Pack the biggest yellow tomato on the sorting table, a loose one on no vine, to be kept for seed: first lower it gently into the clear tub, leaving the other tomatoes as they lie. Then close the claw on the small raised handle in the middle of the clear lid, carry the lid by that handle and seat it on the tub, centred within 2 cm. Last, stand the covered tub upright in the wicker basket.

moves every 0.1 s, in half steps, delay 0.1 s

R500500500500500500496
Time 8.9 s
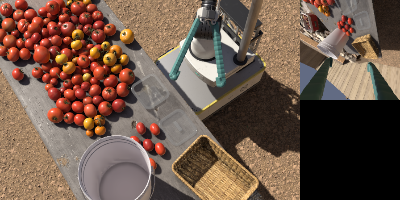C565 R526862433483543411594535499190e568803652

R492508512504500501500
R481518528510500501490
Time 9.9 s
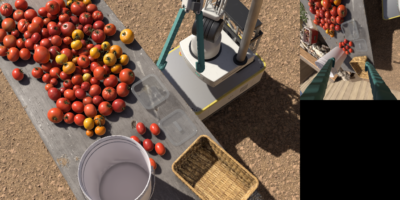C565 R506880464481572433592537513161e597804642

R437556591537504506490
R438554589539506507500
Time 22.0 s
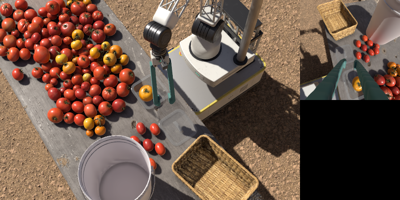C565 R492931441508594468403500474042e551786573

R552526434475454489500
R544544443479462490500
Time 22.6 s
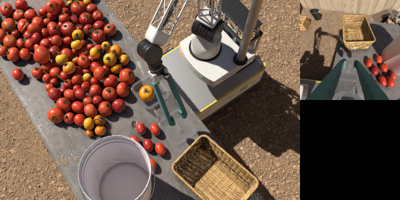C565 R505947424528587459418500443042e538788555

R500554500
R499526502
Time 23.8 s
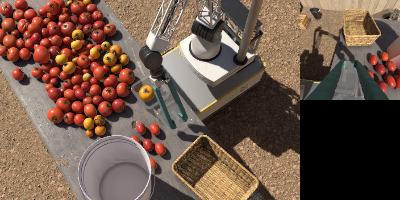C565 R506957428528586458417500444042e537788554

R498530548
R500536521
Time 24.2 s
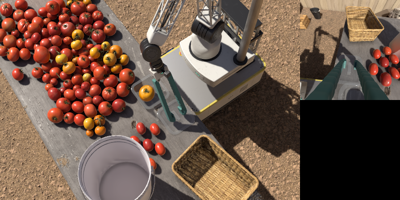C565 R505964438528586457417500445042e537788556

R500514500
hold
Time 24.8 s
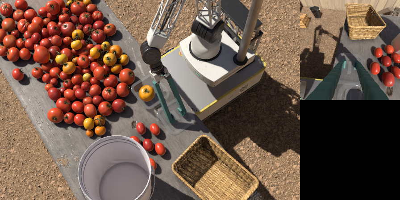C565 R505967438528586458417500444042e536788555

hold
R500502500500500500474
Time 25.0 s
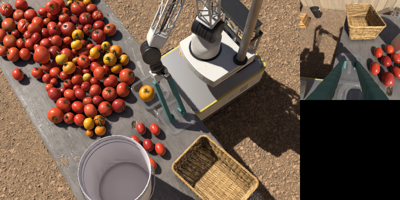C565 R505967438528586458417500444035e536788555

hold
hold
hold
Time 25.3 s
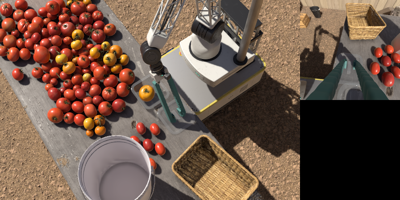C565 R505967438528586458417500444032e536788555

hold
hold
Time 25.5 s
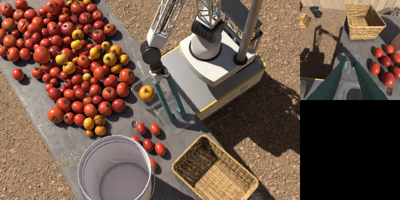C565 R505967438528586458417500444023e536788555

hold
hold
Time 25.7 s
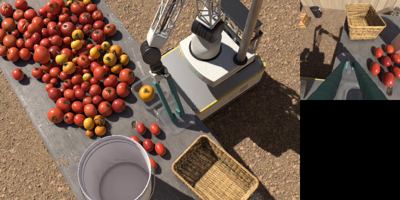C565 R505967438528586458417500444017e536788555

hold
R501480498500500500495
R501454498
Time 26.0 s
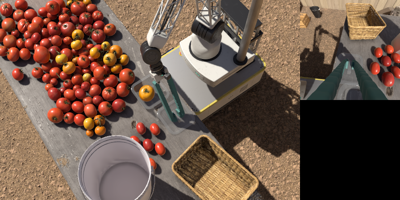C565 R505965438528586458417500444017e536788556

R500426500
R500410500
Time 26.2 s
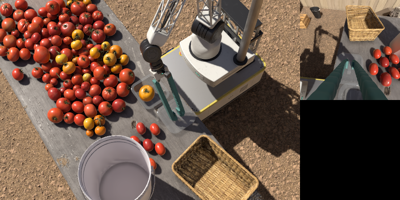C565 R505958438528587458417500445016e540787560

R500396500
R497396503
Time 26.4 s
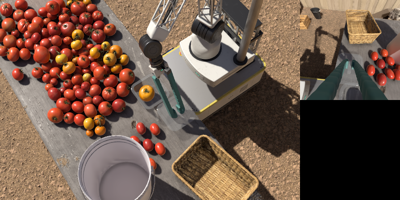C565 R505950438527587458417500445016e543787563

R483404514
R465416528
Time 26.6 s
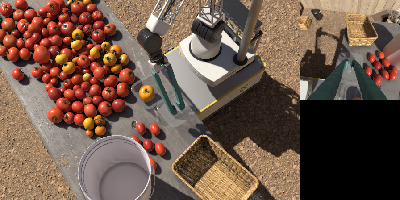C565 R504937439527587458417500445017e549786570

R444450546
R426484560
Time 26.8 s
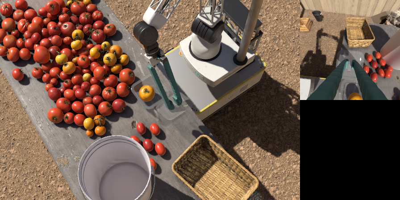C565 R498930444528586458417500444016e550786572

R418506566
R417510568
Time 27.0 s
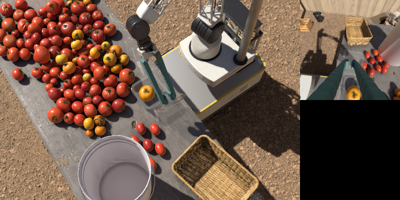C565 R492930449529585457417500444016e549786572

R421510563
R427510559
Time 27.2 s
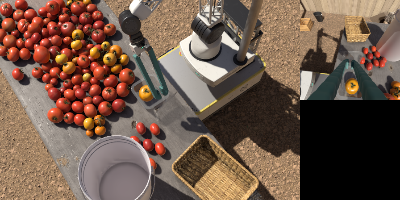C565 R481931458529585456417500444012e546786571

R452510540
R480506517
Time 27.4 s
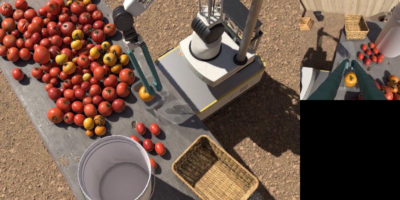C565 R475932463529585457417500444012e543786570

hold
R500502500
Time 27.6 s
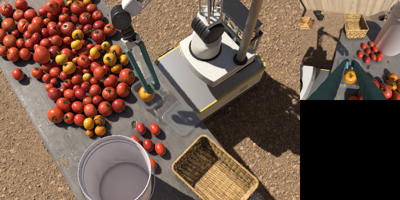C565 R475932463529586458417500444012e543786570

R500498500498500499500
R500498500
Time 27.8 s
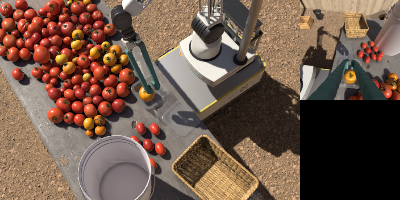C565 R475932463529586457417500444012e543786570

R500500500500500500530
R511502494502498501500
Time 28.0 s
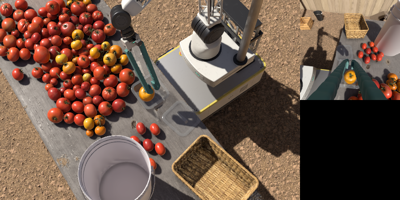C565 R475932463529585457417500444012e543786569

R527500481500496500500
R547500467500494500500
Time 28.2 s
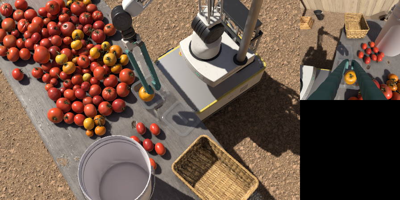C565 R477932461529586458418500443019e544786569

R564498455500490500500
R577500445500488500500
